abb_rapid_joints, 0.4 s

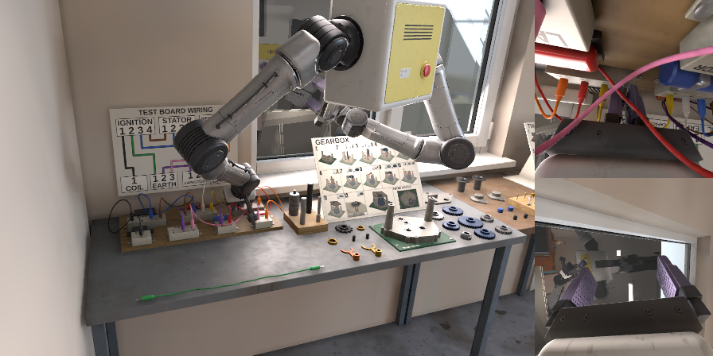R joints -33 6 -35 139 34 18 6, 283 -63 1185, 85 20 48, -52 38 76, 94. L joints 28 50 -86 105 -6 -39 70, 384 202 817, 56 -28 -78, 44 90 0, 9. Torso joints 502. Base. Camera -616 1081 1411, 65 -67 -35, -71 -70 3
T_ROB_R: MoveAbsJ [-33.1,5.9,-34.8,139.1,34.3,17.8,5.7], vmax, fine, tool0;
T_ROB_R: g_MoveTo 94.0;
T_ROB_L: MoveAbsJ [28.3,49.6,-86.2,105.1,-6.0,-39.3,70.4], vmax, fine, tool0;
T_ROB_L: g_MoveTo 8.9;
Set_torso [501.5];
Set_base [0.0,0.0,0.0];

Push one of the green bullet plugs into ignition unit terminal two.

T_ROB_L: MoveAbsJ [28.4,49.6,-86.3,105.1,-5.6,-39.3,70.2], vmax, fine, tool0;
T_ROB_L: g_MoveTo 23.9;
Set_base [0.1,-0.1,0.0];
